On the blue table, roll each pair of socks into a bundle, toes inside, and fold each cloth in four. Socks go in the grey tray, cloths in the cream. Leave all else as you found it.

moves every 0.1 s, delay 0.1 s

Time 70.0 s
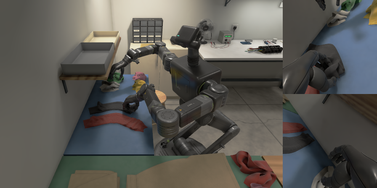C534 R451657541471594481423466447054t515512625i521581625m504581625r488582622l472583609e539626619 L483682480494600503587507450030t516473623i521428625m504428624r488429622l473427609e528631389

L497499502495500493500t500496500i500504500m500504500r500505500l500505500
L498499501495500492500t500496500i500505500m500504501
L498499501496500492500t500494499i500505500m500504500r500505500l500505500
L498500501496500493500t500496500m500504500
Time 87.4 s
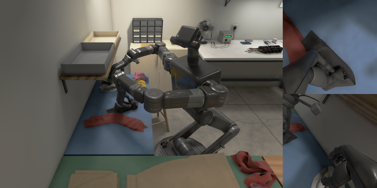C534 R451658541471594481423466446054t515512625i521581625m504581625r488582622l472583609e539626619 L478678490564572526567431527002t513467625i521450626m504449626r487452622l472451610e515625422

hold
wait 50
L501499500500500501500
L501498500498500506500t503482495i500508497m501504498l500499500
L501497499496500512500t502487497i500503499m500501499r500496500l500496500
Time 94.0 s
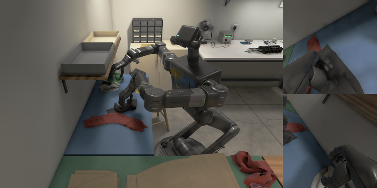C534 R451657541471594481423466447054t515512625i521581625m504581625r488582622l472583609e539626619 L474678488509600504592490538032t515478623i521432626m504431626r487431622l472430610e515622419

L496499497497500508500t500504500e499502503
L495500497497500508500i500498500m500498500r500498500l500498500e499506503
L495500497497500508500t500500501e499507503
L496499498497501508500t500501501i500496500m500496500r500496500l500497500e499505503
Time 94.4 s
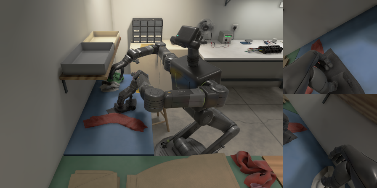C534 R451657541471594481423466446054t515512625i521581625m504581625r488582622l472583609e539626619 L471678487495600498592506538041t515484623i521428626m504428625r487428622l472426610e515623420

L497494499498503504500t500500501r500497500e500501500
L497487499500505500500t500501500i500496500m500496500r500496500l500496500
L497483499501506498500t500501500i500497500m500497500r500497500l500496500
L499483500501507498500i500497500m500497500r500497500
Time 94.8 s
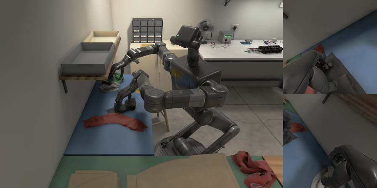C534 R451657541471594481423466447054t515512625i521581625m504581625r488582622l472583609e539626619 L469674487490599496594510533046t515485624i521424626m504424626r487424622l472422610e515623420

L507487504501507498500t500500501l500498500
L516490508501506498500t500501500i500498500m500498500r500498500l500498500
L521491509500506499500
L522491510500507499500i500498500m500498500r500498500l500498499
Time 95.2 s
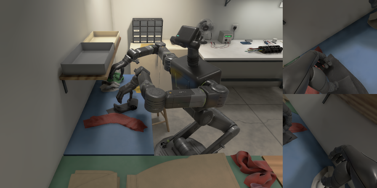C534 R451658541471594481423466446054t515512625i521581625m504581625r488582622l472583609e539626619 L473669489493600498597507523050t515486625i521422626m504421626r487421622l472419610e516621417

L521492510500507499500e500493502
L520492509501506498500
L513494505501504499500
hold
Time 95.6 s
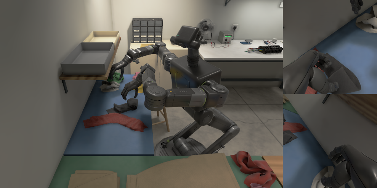C534 R451658541471594481423466446054t515512625i521581625m504581625r488582622l472583609e539626619 L480667493495600499599505515052t515487624i521420626m504420626r487419622l472417609e516618418

hold
hold
hold
L509507499499499504500t500501500i500499500m500499500r500499500l501499500
L517515499499498508500t500502500i500498500m500498500r500498500l501498500
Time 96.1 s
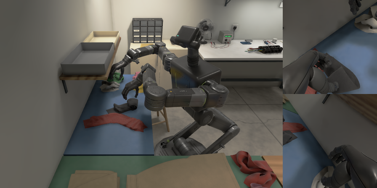C534 R451657541471594481423466446054t515512625i521581625m504581625r488582622l472583609e539626619 L481666493494600499599506514052t515487624i521420626m504420626r487419622l472417609e516618417

L521518499498497510500i500498500e497514508
L519517499498497509500e497521509
L512515499499498506500e498518507
L504512499e499511503
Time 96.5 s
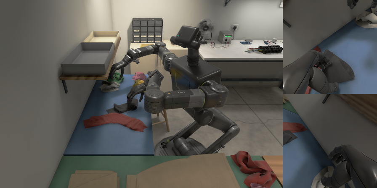C534 R451657541471594481423466446054t515512625i521581625m504581625r488582622l472583609e539626619 L489674493481598496597519517055t515488624i521418626m504418626r487418622l473415609e515624420

L501511499e500511502
L501511500e500514501
L501510500e501516501
L500509499t500498500i500503500m500503500r500502500l500503500e501516500
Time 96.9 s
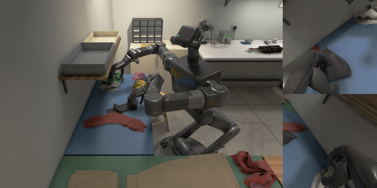C534 R451657541471594481423466447054t515512625i521581625m504581625r488582622l472583609e539626619 L489679493480598496596520517055t515488624i521418626m504418626r487418622l473415609e515630420

L499506499t500495500i500502500m500502500r500506500l500506500e501513500
L498502499500500501500t500497500m500502500r500502500l500503500e501511500
L498501498t500499500r500505500l500504500e501510500
L498501498500500501500t500495500i500504500m500502500r500505500l500504500e501509500
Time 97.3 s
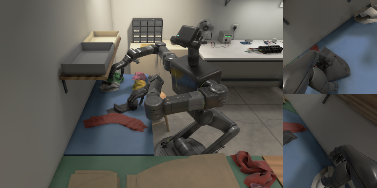C534 R451657541471594481423466447054t515512625i521581625m504581625r488582622l472583609e539626619 L488681493479598496596521517050t515485624i521420625m504420625r487421622l473420609e516635420

L497501498500500501500t501490499i500506500m500503500e501507500
L497501498e500502500
L497499499501500496500t501487498i500508499m500505499r500504500l500503500
L496498498501500492500t500489498i500508499m500506499r500505500l500505500
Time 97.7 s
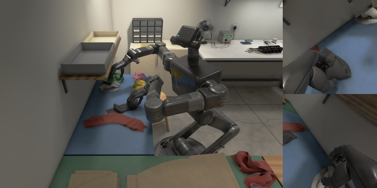C534 R451658541471594481423466447054t515512625i521581625m504581625r488582622l472583609e539626619 L487681493478598496596522517037t516477624i521425625m504424625r487426622l473424609e516637420

L496498498502500490500t500491498i500508499m500506500r500505500l500505500
L497498498502500489500t500493499i500507499m500505500r500505500l500505500
L497498498502500489500t500495499i500506499m500504500r500504500l500504500
L497499499502500490500t500495499i500506499m500504500r500504500l500504500e500493498
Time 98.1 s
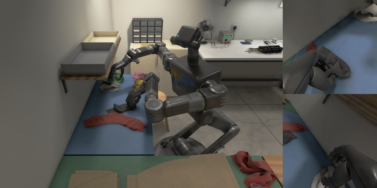C534 R451657541471594481423466446054t515512625i521581625m504581625r488582622l472583609e539626619 L485680492492600498598508518020t516467622i521432624m504430624r487432622l473430609e516638418

L498499499502501490500t500495499m500504500r500504500l500504500e499488498
L498499499502501491500i499505499e499489499
L498499499502500491500t500496499m500503500r500503500l500503500e499492500
L498499498502500491500t500495499i500504500m500503500r500503500e499491500
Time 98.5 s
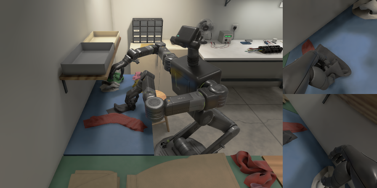C534 R451658541471594481423466446054t515512625i521581625m504581625r488582622l472583609e539626619 L484679492506600501598494517014t516464622i521436624m504434624r487436622l473434609e516634417

L498499498501500491500i500504500l500502500
L498499499501500491500m501502500r501502500l500502500e500492501
L498500499502500491500t500494498i500505499m501503500r501503500l500503500e500490501
L498500499502500492500
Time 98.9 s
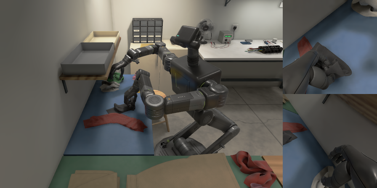C534 R451657541471594481423466447054t515512625i521581625m504581625r488582622l472583609e539626619 L483679492518598503597481517011t516464622i521438624m504437624r487438622l472437609e516631417

L500500499501500495500t500493498
L502499500501500497500m500502500e499496502
L504495501501497494500r500502499e499489504
L506489503502494489500i499504499l500501500e498483508
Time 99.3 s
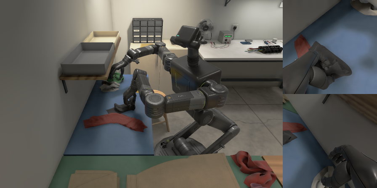C534 R451658541471594481423466446054t515512625i521581625m504581625r488582622l472583609e539626619 L483679492525597505595474518010t516464622i521439624m504438624r488440622l472439609e516629417

L508486505503493487500t500492498m500502500e499481508
L506487504504493487500i500505499e499483507
L498492498504492487500m500502499r500502500l500501500e500488504
L490498494504492487500t501492497i500506499m500503499e500499502
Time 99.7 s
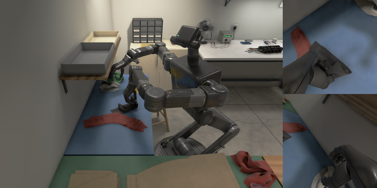C534 R451658541471594481423466447054t515512625i521581625m504581625r488582622l472583609e539626619 L486674494542590513586456526009t516463623i521439624m504439625r488441621l472440609e515621419

R501498499 L485500492505493487500t501491497r500502500l500501500e499506504
L486502492505493487500r500502500
L487504492504494490500l500501500
L489507493503496493500i500506498m500503499
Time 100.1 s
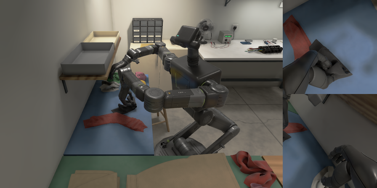C534 R451657541471594481423466446054t515512625i521581625m504581625r488582622l472583609e539626619 L480674491557579524573439531008t516463623i521440625m504440624r488442622l472441609e515623420

L489509494503496495500
L491509494502496495500
L495505496501498497500t501490497
Lr500501500
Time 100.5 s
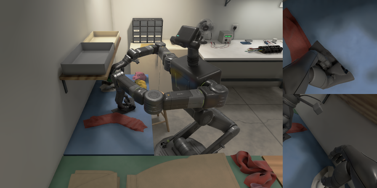C534 R451657541471594481423466446054t515512625i521581625m504581625r488582622l472583609e539626619 L476677489561573530566432532008t516463623i521440625m504440624r488443622l472441609e515627422

hold
Ll500501500
hold
Lr500501499
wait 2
Lr500501500
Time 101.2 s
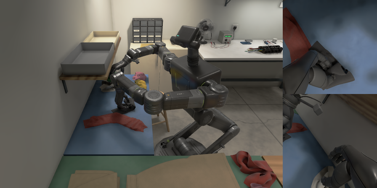C534 R451657541471594481423466447054t515512625i521581625m504581625r488582622l472583609e539626619 L475678489562573530565431532008t516463623i521440625m504440624r487443622l472442609e515628422

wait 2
L501498499498500505500
L500497499495500511500
L501496499493500514500t501491497
L501496499493500514500m500502500
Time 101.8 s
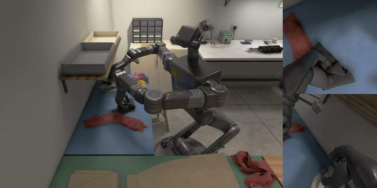C534 R451657541471594481423466446054t515512625i521581625m504581625r488582622l472583609e539626619 L475678489554580526572440535008t516463623i521440625m504440624r487443622l472442609e515626421

L501497500494500514500t500494498i499504499m500501500r500499500l500498501
L500497500494500514500t500502500i500499500m500498500r500495500l500494501
L500497499493500513500t499507501i500496500m500496500r500492500l500492500e501486502
L499497498493500513500
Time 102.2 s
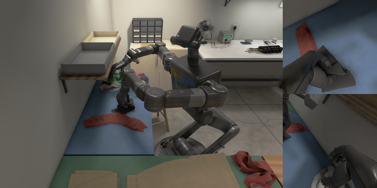C534 R451657541471594481423466446054t515512625i521581625m504581625r488582622l472583609e539626619 L474677488536592518582460540011t515465623i521439625m504439625r487440622l472439610e515621419

L499498498493500514500t500509501i500493500m500494500r500493500l500493500e500496503
L499498499494500514500i500497501m500497501r500497500l500496500e499504503
L499498499494500513500t500506500i500495500m500495500r500495500l500494500
L499498498494500513500t500502500i500498500m500498500r500497500l500497500e499501504
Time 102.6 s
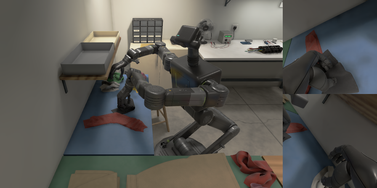C534 R451657541471594481423466447054t515512625i521581625m504581625r488582622l472583609e539626619 L472677488517598508588481543026t515474624i521433625m504433625r487433622l472431609e515619420

L498498498494500511500t500502500i500497500m500496500r500496500l500496500e498506506
L497499497495500509500i500497500
L495499497496500508500t500502500r500498500l500498500e499506503
L495499497496500508500t500502500i500498500m500498500r500498500l500498500e499508503
